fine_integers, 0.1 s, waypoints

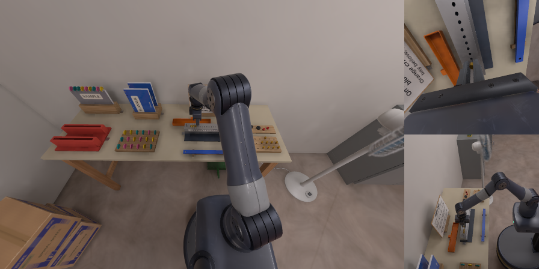R 588 178 113, 0 0 -100, -100 1 0, 10. Base. Head 0 52. Camera 17 154 723, 62 0 -79, 0 -100 0
58778,17798,11259,22049,-22345,-33,1022,0,0,0,-9,9073

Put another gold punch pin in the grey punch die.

58770,17778,10965,22028,-22338,-75,20,13,50,-6,-31,9068
